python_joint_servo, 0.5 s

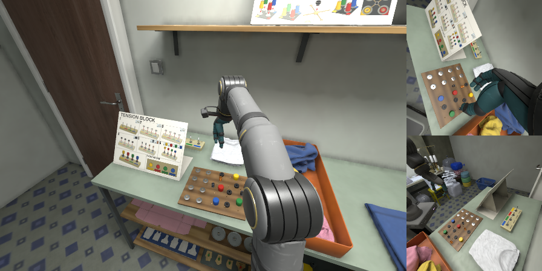R joints 5 10 -4 73 2 78 -2, 483 -55 1122, -31 4 -95, 94 -13 -31, 39, tips 13 13 104, 20 65 105, 5 66 105. Torso joints 491. Base. Camera 25 133 1483, 80 -22 -56, -27 -96 0
arm.servo_j([0.094, 0.181, -0.078, 1.271, 0.028, 1.361, -0.036])
arm.gripper.move(0.039)
arm.move_thumb(0.013, 0.013, 0.104)
arm.move_index(0.020, 0.065, 0.105)
arm.move_middle(0.005, 0.066, 0.105)
torso.move(0.491)
base.move(0.000, 0.000, 0.000)

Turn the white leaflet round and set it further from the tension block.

arm.servo_j([0.094, 0.182, -0.078, 1.270, 0.027, 1.361, -0.035])
arm.gripper.move(0.040)
base.move(0.047, 0.097, -0.090)
